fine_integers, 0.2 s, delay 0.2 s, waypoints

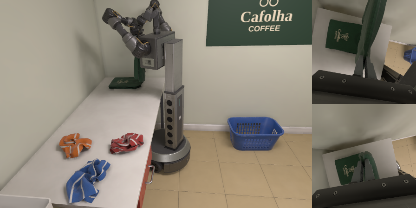R 410 -251 1221, 17 -30 -94, -92 -40 -4, 7. L 326 -56 1221, 17 -31 -94, -92 -40 -3, 7. Base. Camera -955 1695 1723, 47 -75 -46, -86 -51 -4
40974,-25095,122085,24593,-16239,4651,721,32552,-5551,122084,24523,-16172,4666,665,0,0,0

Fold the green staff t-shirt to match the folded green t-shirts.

41052,-25110,122050,24593,-16229,4655,699,32601,-5626,122035,24588,-16257,4694,653,-1452,5,-86
